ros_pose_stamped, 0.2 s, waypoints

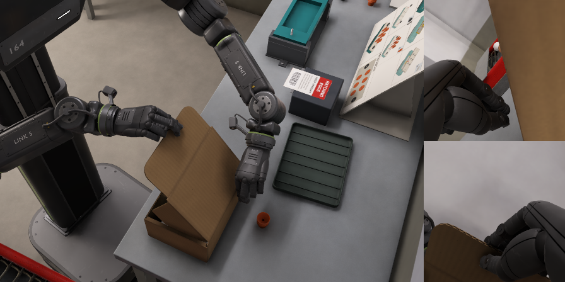R 412 43 254, 70 45 -55, 57 11 82, 0, tips 13 32 104, 21 43 106, 5 42 104, -8 36 47, -18 35 42. L 569 79 93, 26 -33 -91, -19 90 -38, 0, tips 13 -34 105, 20 -42 106, 6 -42 106, -9 -34 55, -18 -33 50. Base. Camera 797 -354 989, -34 46 -82, 80 60 0
right_pose: {position: {x: 0.4121, y: 0.0428, z: 0.2540}, orientation: {x: 0.503, y: 0.724, z: 0.436, w: 0.183}}
right_gripper: {position: 0.0000}
right_thumb: {thumb_x: 0.0128, thumb_y: 0.0324, thumb_z: 0.1038}
right_index: {index_x: 0.0211, index_y: 0.0430, index_z: 0.1058}
right_middle: {middle_x: 0.0051, middle_y: 0.0423, middle_z: 0.1041}
right_ring: {ring_x: -0.0081, ring_y: 0.0360, ring_z: 0.0468}
right_little: {little_x: -0.0182, little_y: 0.0350, little_z: 0.0424}
left_pose: {position: {x: 0.5686, y: 0.0791, z: 0.0926}, orientation: {x: -0.121, y: 0.969, z: -0.184, w: 0.110}}
left_gripper: {position: 0.0000}
left_thumb: {thumb_x: 0.0130, thumb_y: -0.0336, thumb_z: 0.1052}
left_index: {index_x: 0.0201, index_y: -0.0423, index_z: 0.1056}
left_middle: {middle_x: 0.0057, middle_y: -0.0419, middle_z: 0.1056}
left_ring: {ring_x: -0.0086, ring_y: -0.0343, ring_z: 0.0551}
left_little: {little_x: -0.0181, little_y: -0.0325, little_z: 0.0497}
base: {forward: 0.0000, left: 0.0000, turn_left: 0.000}

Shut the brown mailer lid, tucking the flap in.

right_pose: {position: {x: 0.4098, y: 0.0423, z: 0.2522}, orientation: {x: 0.497, y: 0.720, z: 0.445, w: 0.192}}
right_thumb: {thumb_x: 0.0132, thumb_y: 0.0540, thumb_z: 0.0939}
right_index: {index_x: 0.0177, index_y: 0.0333, index_z: 0.1019}
right_middle: {middle_x: 0.0044, middle_y: 0.0333, middle_z: 0.0985}
right_ring: {ring_x: -0.0082, ring_y: 0.0358, ring_z: 0.0467}
right_little: {little_x: -0.0179, little_y: 0.0350, little_z: 0.0423}
left_pose: {position: {x: 0.5609, y: 0.0771, z: 0.0827}, orientation: {x: -0.121, y: 0.970, z: -0.181, w: 0.112}}
left_thumb: {thumb_x: 0.0130, thumb_y: -0.0380, thumb_z: 0.1031}
left_index: {index_x: 0.0194, index_y: -0.0402, index_z: 0.1050}
left_middle: {middle_x: 0.0051, middle_y: -0.0400, middle_z: 0.1049}
left_ring: {ring_x: -0.0087, ring_y: -0.0341, ring_z: 0.0542}
left_little: {little_x: -0.0178, little_y: -0.0325, little_z: 0.0495}
base: {forward: 0.0001, left: -0.0008, turn_left: 0.000}
